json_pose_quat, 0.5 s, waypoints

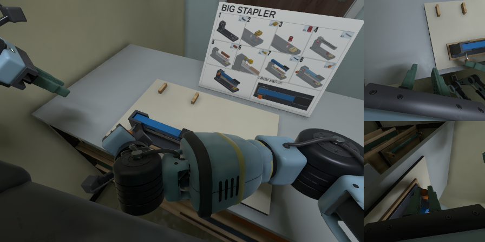R 390 224 879, 59 59 -55, 9 63 77, 16. L 429 404 975, 39 -23 -89, -52 -85 0, 33. Base. Head 16 51. Camera 209 21 1233, 60 17 -78, 27 -96 0
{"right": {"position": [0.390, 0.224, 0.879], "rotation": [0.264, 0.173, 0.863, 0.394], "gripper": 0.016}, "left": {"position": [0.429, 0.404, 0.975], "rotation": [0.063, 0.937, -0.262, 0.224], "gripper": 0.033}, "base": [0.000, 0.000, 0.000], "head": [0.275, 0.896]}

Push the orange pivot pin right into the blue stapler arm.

{"right": {"position": [0.405, 0.222, 0.878], "rotation": [0.267, 0.176, 0.862, 0.393], "gripper": 0.009}, "left": {"position": [0.429, 0.404, 0.974]}}
